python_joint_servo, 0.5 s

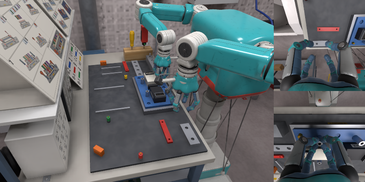R joints 92 35 -83 121 -91 80 -120, 319 -56 79, 4 0 -100, 71 70 3, 8, tips 0 -10 121, 11 0 121, 0 12 121, -11 0 122. L joints 99 86 -83 123 -70 86 10, 370 309 199, 0 -1 -100, 69 -72 1, 44, tips 0 29 123, 28 0 123, 0 -28 123, -28 0 123. Torso joints 458. Base. Camera 625 780 636, -17 -79 -60, -98 21 1
right.servo_j([1.613, 0.613, -1.441, 2.118, -1.594, 1.397, -2.096])
right.gripper.move(0.008)
right.move_thumb(0.000, -0.010, 0.121)
right.move_index(0.011, 0.000, 0.121)
right.move_middle(0.000, 0.012, 0.121)
right.move_ring(-0.011, 0.000, 0.122)
left.servo_j([1.733, 1.495, -1.453, 2.142, -1.219, 1.496, 0.174])
left.gripper.move(0.044)
left.move_thumb(0.000, 0.029, 0.123)
left.move_index(0.028, 0.000, 0.123)
left.move_middle(0.000, -0.028, 0.123)
left.move_ring(-0.028, 0.000, 0.123)
torso.move(0.458)
base.move(0.000, 0.000, 0.000)

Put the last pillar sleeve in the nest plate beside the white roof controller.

right.servo_j([1.600, 0.617, -1.435, 2.089, -1.562, 1.393, -2.137])
right.gripper.move(0.000)
right.move_thumb(0.000, 0.003, 0.113)
right.move_index(-0.009, 0.000, 0.108)
right.move_middle(0.000, -0.007, 0.109)
right.move_ring(0.009, 0.000, 0.109)
left.move_thumb(0.000, 0.029, 0.124)
left.move_index(0.029, 0.000, 0.123)
